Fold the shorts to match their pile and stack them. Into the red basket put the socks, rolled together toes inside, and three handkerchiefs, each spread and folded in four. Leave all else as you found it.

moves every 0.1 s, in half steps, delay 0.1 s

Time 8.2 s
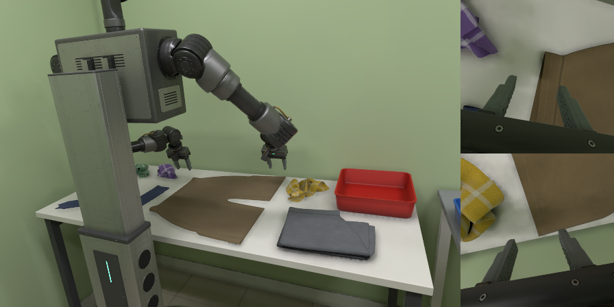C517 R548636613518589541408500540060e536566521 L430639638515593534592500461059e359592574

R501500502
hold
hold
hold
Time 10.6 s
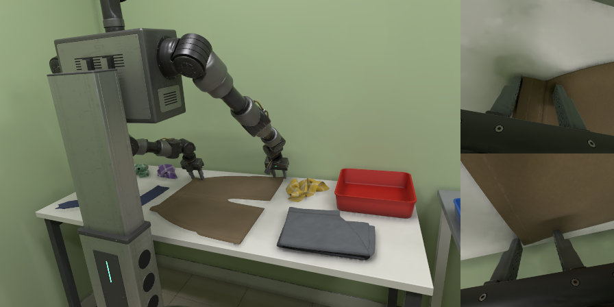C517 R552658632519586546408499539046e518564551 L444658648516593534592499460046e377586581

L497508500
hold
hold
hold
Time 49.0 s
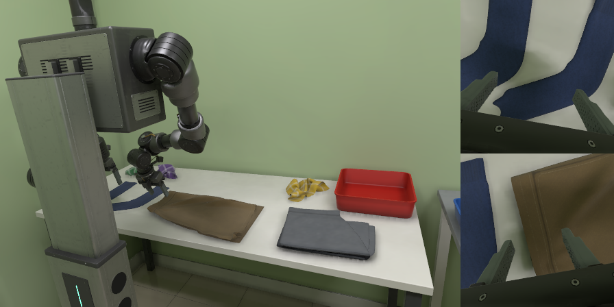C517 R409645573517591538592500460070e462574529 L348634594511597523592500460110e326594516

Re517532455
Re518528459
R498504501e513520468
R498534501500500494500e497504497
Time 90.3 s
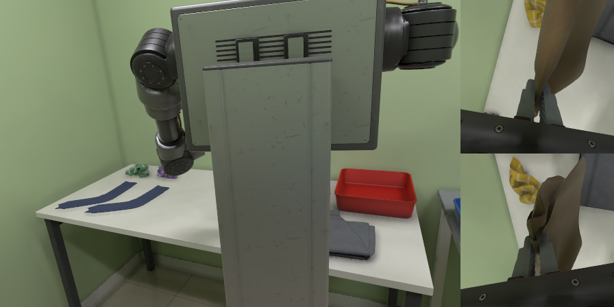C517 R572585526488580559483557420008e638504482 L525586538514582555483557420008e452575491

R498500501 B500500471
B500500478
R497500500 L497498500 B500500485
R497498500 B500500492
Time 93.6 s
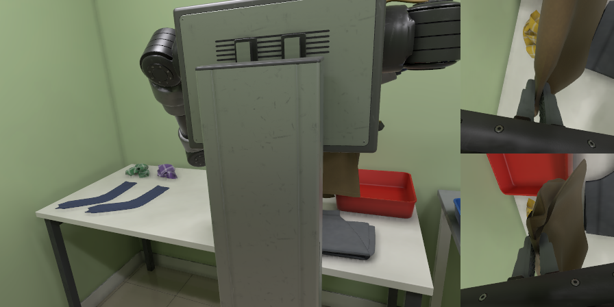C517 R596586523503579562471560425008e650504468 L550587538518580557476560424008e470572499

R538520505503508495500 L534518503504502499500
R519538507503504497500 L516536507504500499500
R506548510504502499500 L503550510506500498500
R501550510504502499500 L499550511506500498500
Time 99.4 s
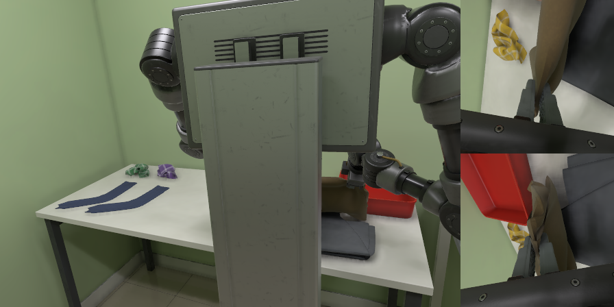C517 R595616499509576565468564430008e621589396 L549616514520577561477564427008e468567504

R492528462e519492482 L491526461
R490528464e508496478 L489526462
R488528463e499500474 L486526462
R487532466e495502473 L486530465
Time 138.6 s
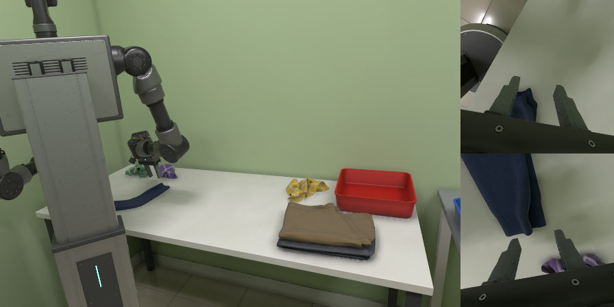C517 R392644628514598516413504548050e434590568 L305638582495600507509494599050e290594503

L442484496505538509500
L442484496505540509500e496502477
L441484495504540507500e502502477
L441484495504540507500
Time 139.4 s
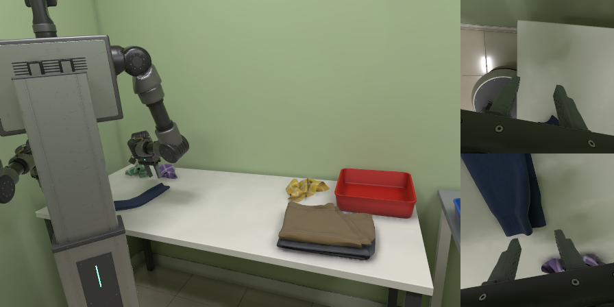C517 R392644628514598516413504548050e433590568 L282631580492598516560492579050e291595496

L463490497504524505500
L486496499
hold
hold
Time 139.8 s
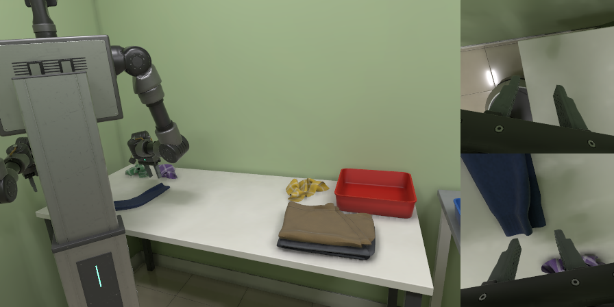C517 R392644628514598516413504548050e433590568 L276629580492598519571492570050e293595495

R498500501500498500500
R495496509503488497500
R487488524509468492500
R474478543517444486500
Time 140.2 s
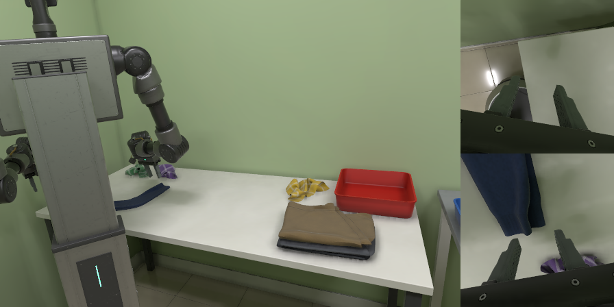C517 R392644628514598517411505546050e433590568 L276629580492598519571492570050e293595495

R457470557523422481500
R436462567528400474500
R412456563532380470500
R389452549537364463500
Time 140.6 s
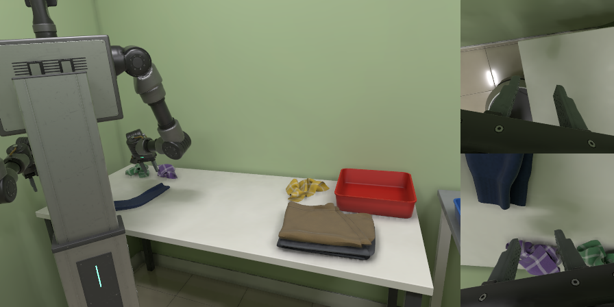C517 R382637640511591541402516491050e436587577 L276629580492598519571492570050e293595495

R369454521539352459500
R362466485539344457500
R362480444539340457500
R376498403538336458500e529468538
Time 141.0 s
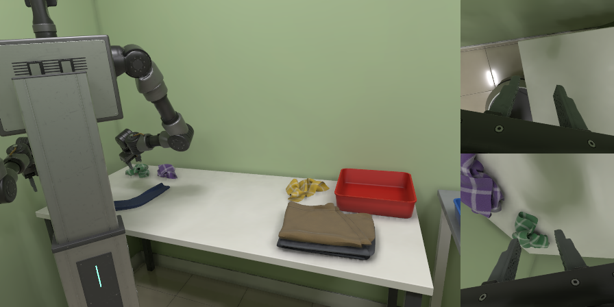C517 R360630644486579560448546428050e440582586 L276629580492598519571492570050e293595495

R405516368533340462500e531466537
R443532345527348464500
R483540337521362469500
R516542338512374474500
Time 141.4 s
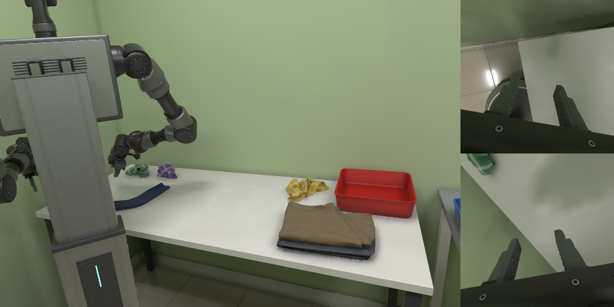C517 R340633617447576537554564446050e446574595 L276629580492598519571492570050e293595495

R540538354506392479500
R549532378503412485500
R548524408499434490500
R537516438496456493500
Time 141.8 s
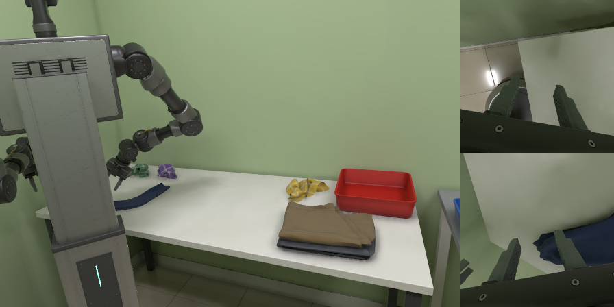C517 R348641591443582503582557498050e451569599 L276629580492598519571492570050e293595495

R523506468496476495500
R507500489499490498500
R500500497
hold
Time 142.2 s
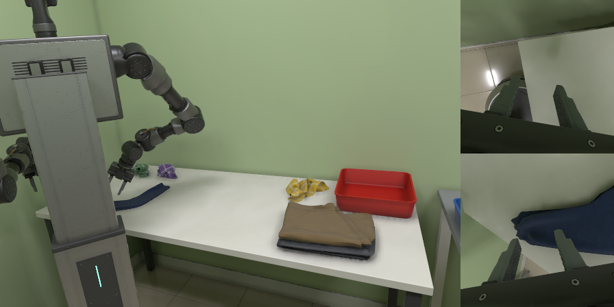C517 R352642585446584493583555511050e451568601 L276629580492598519571492570050e293595495

hold
R477508491501500486494
R452514483502500472500
R432516481504500465500
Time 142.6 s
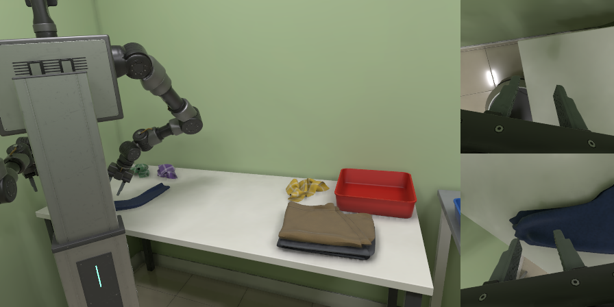C517 R348643583453588494587548511044e443570602 L277629580491598519571492570050e293595495

R431516483505500462500
R433516483505502462500
R436514480505502462500
R438514479504500465500e320492491
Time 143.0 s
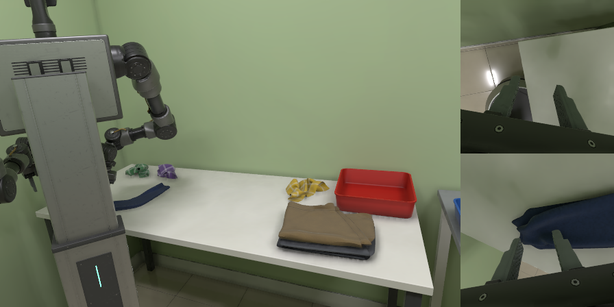C517 R336646580472596496595528511044e419574605 L276629580492598519571492570050e293595495

R439512481504500465500e327474493
R458506488503500476500e381474495
hold
hold
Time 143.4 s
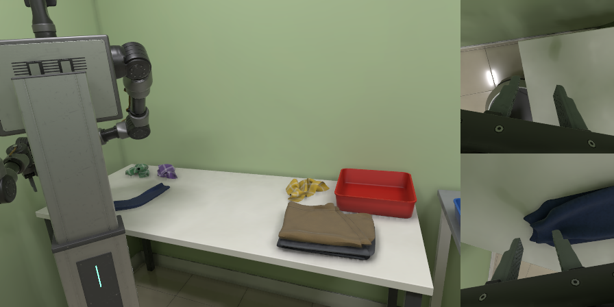C517 R327648577491600499599509512044e389571604 L276629580492598519571492570050e293595495

hold
hold
hold
hold
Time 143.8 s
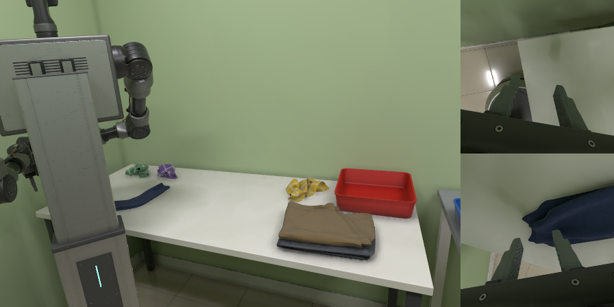C517 R327648577491600499599509512044e388570604 L276629580492598519571492570050e293595495

R496500498
R497500500
hold
hold
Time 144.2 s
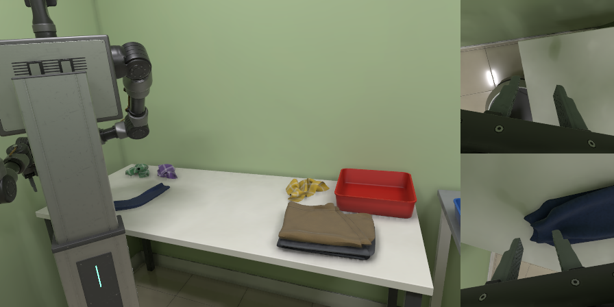C517 R326648577491600499599509512044e387570603 L276629580492598519571492570050e293595495

R500500500
hold
R502508499500500494500
R504520499501500486500e461486497
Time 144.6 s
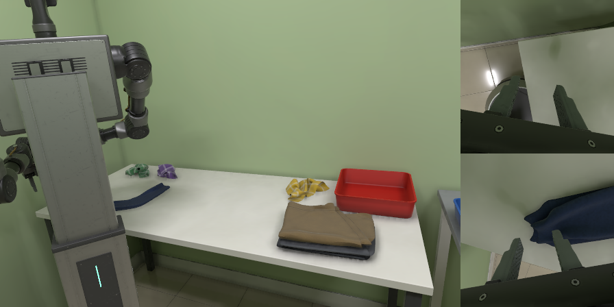C517 R326648577491600499599509512044e387570603 L276629580492598519571492570050e293595495

R504530499503500479500e441478495
R503534503505500478500e433474491
R503532500503500482500e447484487
R501526502
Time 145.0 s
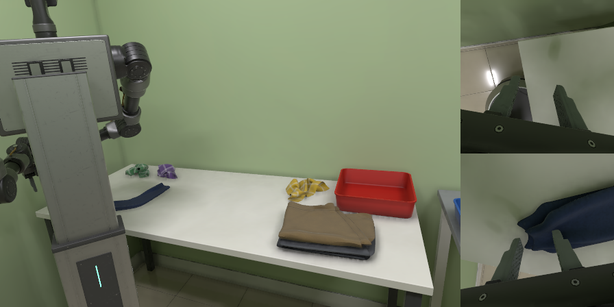C517 R327654577504600501599495512044e378567602 L276629580492598519571492570050e293595495

R503520500
R503520500
R501516502
hold
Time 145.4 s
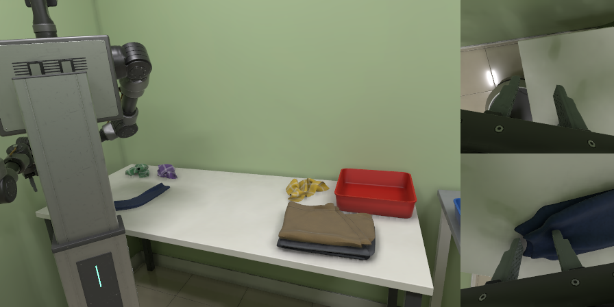C517 R328659577507600501599493512044e374567600 L276629580492598519571492570050e293595495

R500504500
hold
hold
R508504501499500498490
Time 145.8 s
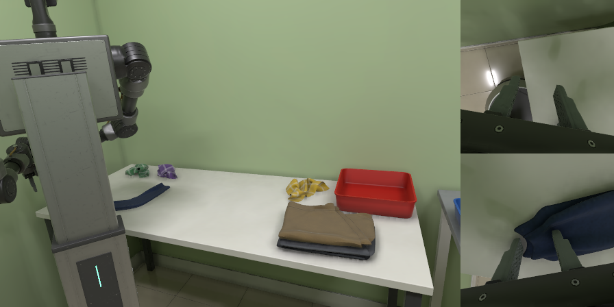C517 R327659577507600501599493512044e374567600 L276629580492598519571492570050e293595495

R514504501499500498490
R513504500500500500490
R507502499500500500494
hold
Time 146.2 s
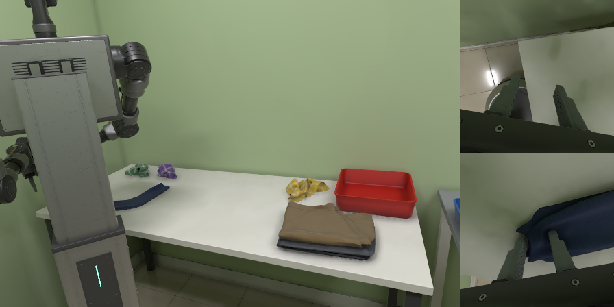C517 R329659577507600501599493512029e375567601 L276629580492598519571492570050e293595495

hold
hold
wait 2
R508502501500500500490
R511502501
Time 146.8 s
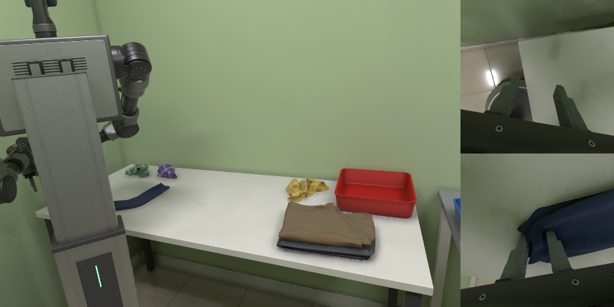C517 R329659577507600501599493512028e376567601 L276629580492598519571492570050e293595495

R511502501
hold
hold
hold
hold
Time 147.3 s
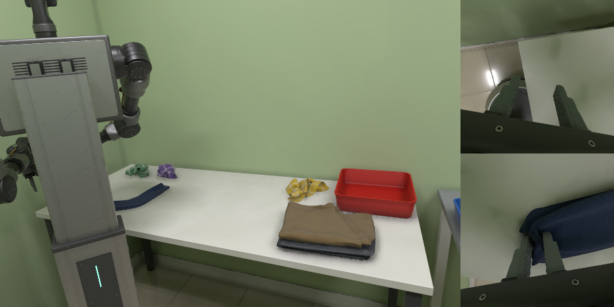C517 R330659577507600501599493512018e377567601 L276629580492598519571492570050e293595495

hold
R506502500500500500491
R511500501500500500491
R511500501500500500491
R506502500500500500495
R500502500500500500495
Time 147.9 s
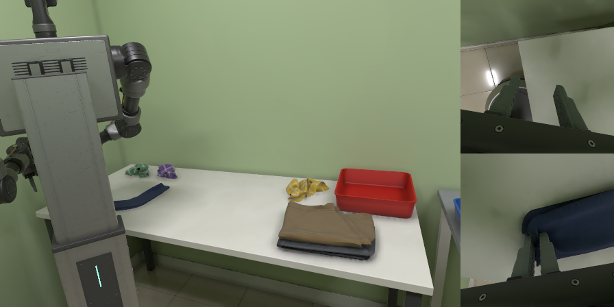C517 R332658578507600501599493512005e378568602 L276629580492598519571492570050e293595495

hold
hold
hold
hold
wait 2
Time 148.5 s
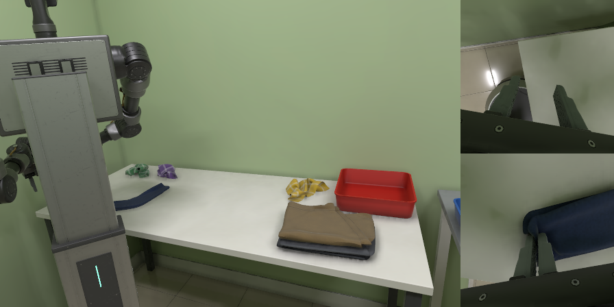C517 R332658578508600501599492512005e378568602 L276629580492598519571492570050e293595495

hold
R502494499497500513500
R503486500497500524500
R506480500496500532500
R508478501496500532500
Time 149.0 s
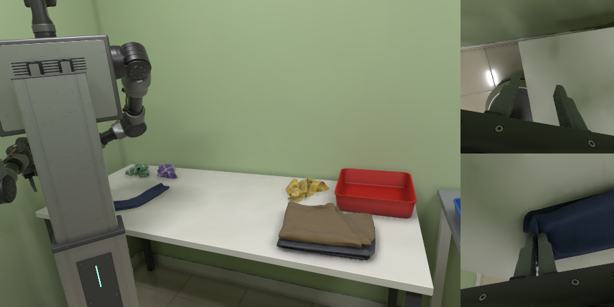C517 R332656578495600500599505512005e387568606 L276629580492598519571492570050e293595495

R511480501496500535500
R514482501495500538500
R517482501495500541500
R520480502493500542500
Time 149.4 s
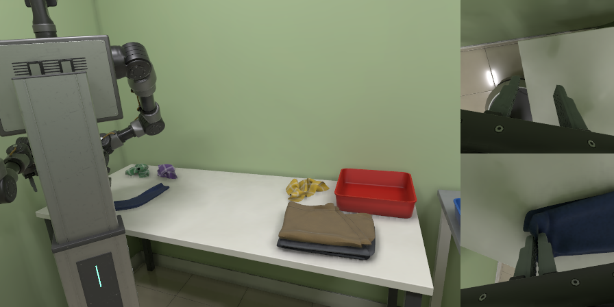C517 R334653578475597497596525512005e403569610 L276629580492598519571492570050e293595495

R523486502495500544500
R524494503495500544500
R525500502495500544500
R524500503495500544500
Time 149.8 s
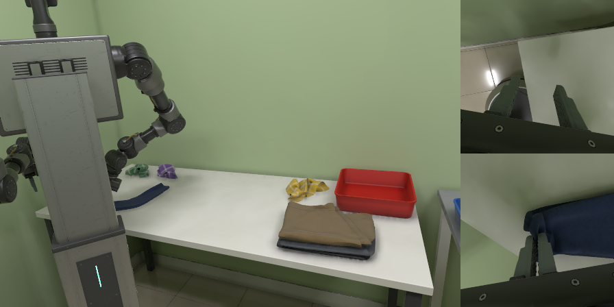C517 R339651578449586493585551510005e427568610 L276629580492598519571492570050e293595495

R525506505496500542500
R525512505496500542500
R527516504496500542500
R525514502497500539500
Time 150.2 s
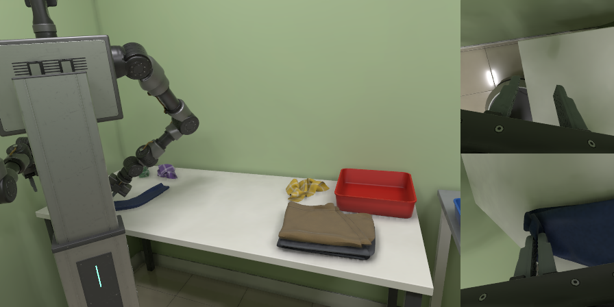C517 R343652579428568490568573508005e443569604 L276629580492598519571492570050e293595495

R517510501498500528500
hold
hold
R500500500
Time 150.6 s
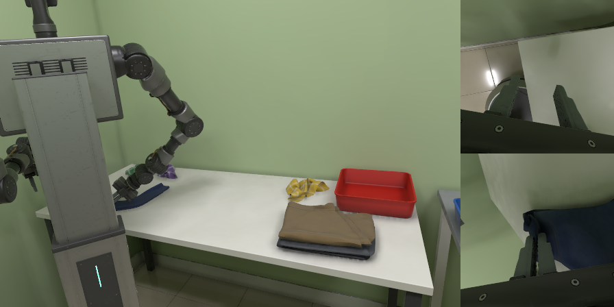C517 R346654579418556489555583507005e448571598 L276629580492598519571492570050e293595495

hold
R506500500
R514502501
R517502501
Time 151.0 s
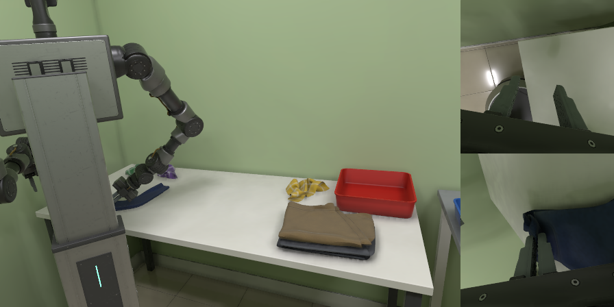C517 R347654579418556489555583507005e448571598 L276629580492598519571492570050e293595495

hold
hold
R500500500
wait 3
R503500500
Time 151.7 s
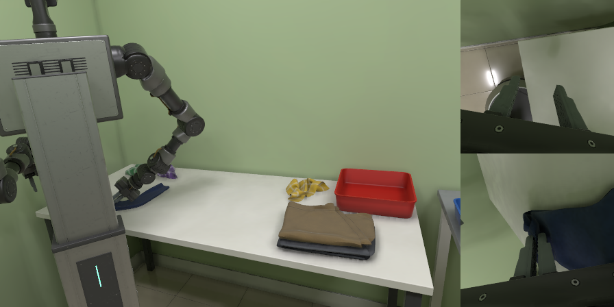C517 R349654580418556489555583507005e450571598 L276629580492598519571492570050e293595495

hold
hold
hold
R500496500500500500513e498496507
R503492500
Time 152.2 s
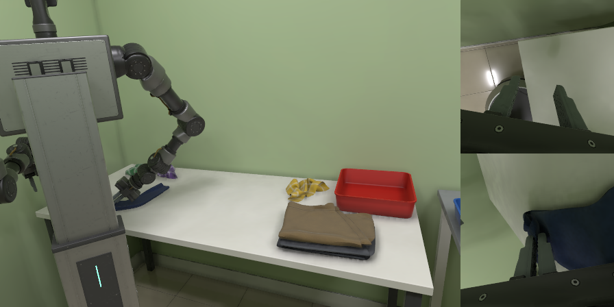C517 R349654580418556489555583507005e450571598 L276629580492598519571492570050e293595495

R513486503502500496500
R524480503501500492500
R527476504501500483500
R525476502502500475500
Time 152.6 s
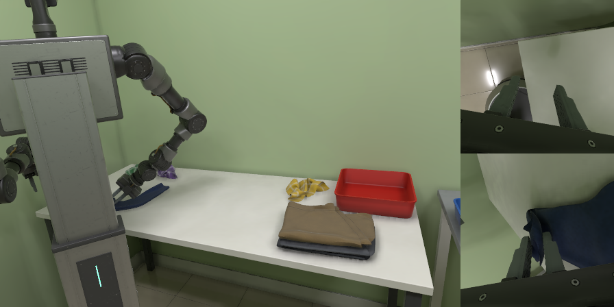C517 R353650580421561490560580507018e453567601 L276629580492598519571492570050e293595495

R525474502504500471500
R523476502504500468500
R504482499503500466500
R485488497503500463500
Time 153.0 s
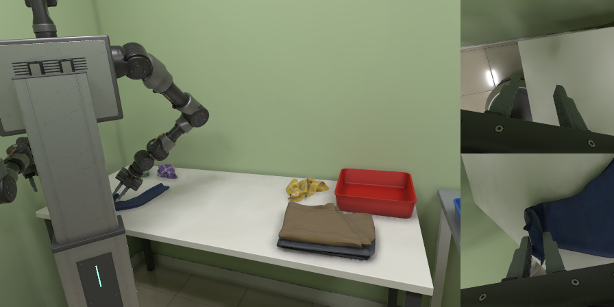C517 R357646581436576492576565509018e453561606 L276629580492598519571492570050e293595495

R472492495503500463500
R469492497505500462500
R469490497505500462500
R472490498505500462500e365490545
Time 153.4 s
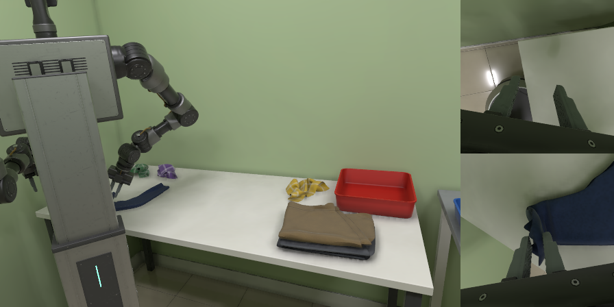C517 R352644580454588494588547510018e442562612 L276629580492598519571492570050e293595495

R476498497505500459500
R483504499505500456500
R486508499504500455500
R487506500505500456500
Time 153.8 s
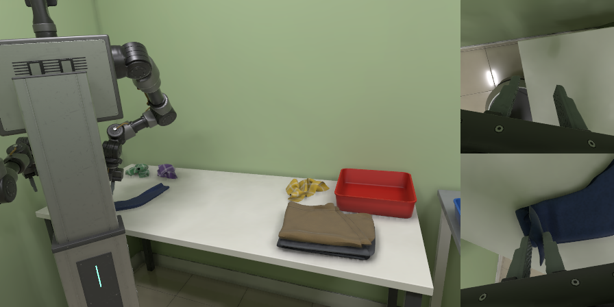C517 R348644579478598497597522512018e416560619 L276629580492598519571492570050e293595495

R492502499503500469500
R496500498
hold
hold
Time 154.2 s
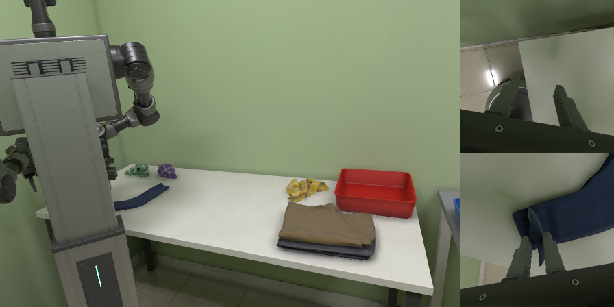C517 R347644579495600499599505512018e397559618 L276629580492598519571492570050e293595495

hold
hold
R493506498502500493540e470494499
R487512497503500487540e445490494
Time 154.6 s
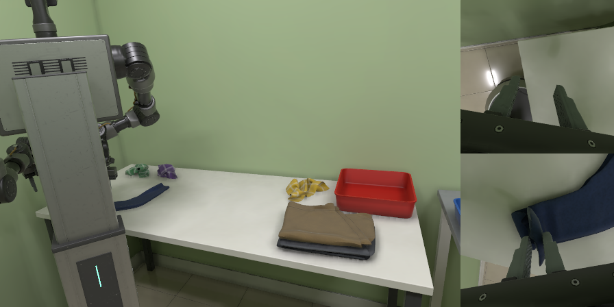C517 R347645579495600499599505512018e396559618 L276629580492598519571492570050e293595495

R483526499503500485540e434490487
R487538500501500486540e449502480
R494548500501500492540e472514476
R499548498500500497527
